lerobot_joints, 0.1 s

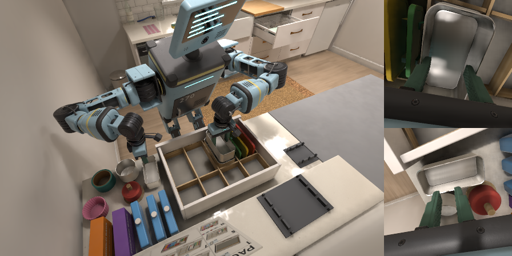R joints 119 92 -83 137 -82 97 -29, 312 -390 136, 0 0 -100, 96 -28 0, 22. L joints 124 5 -93 96 99 -87 82, 416 -57 126, 0 0 -100, -14 -99 0, 54. Torso joints 423. Base. Camera 825 -419 802, -60 32 -73, 52 85 -6
{"right_j1.pos": 118.8, "right_j2.pos": 91.9, "right_j3.pos": -83.1, "right_j4.pos": 136.8, "right_j5.pos": -82.2, "right_j6.pos": 97.4, "right_j7.pos": -28.5, "right_grip.pos": 20, "left_j1.pos": 124.0, "left_j2.pos": 4.8, "left_j3.pos": -93.2, "left_j4.pos": 95.7, "left_j5.pos": 99.0, "left_j6.pos": -86.8, "left_j7.pos": 82.2, "left_grip.pos": 50, "t1.pos": 422.8, "forward.pos": 0.0, "left.pos": 0.0, "turn_left.pos": 0.0}

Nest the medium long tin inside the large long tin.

{"right_j1.pos": 118.8, "right_j2.pos": 92.0, "right_j3.pos": -83.1, "right_j4.pos": 136.8, "right_j5.pos": -82.2, "right_j6.pos": 97.4, "right_j7.pos": -28.5, "right_grip.pos": 20, "left_j1.pos": 122.8, "left_j2.pos": 4.7, "left_j3.pos": -94.1, "left_j4.pos": 95.9, "left_j5.pos": 97.7, "left_j6.pos": -85.8, "left_j7.pos": 82.4, "left_grip.pos": 52, "t1.pos": 422.8, "forward.pos": 0.0, "left.pos": 0.0, "turn_left.pos": 0.0}
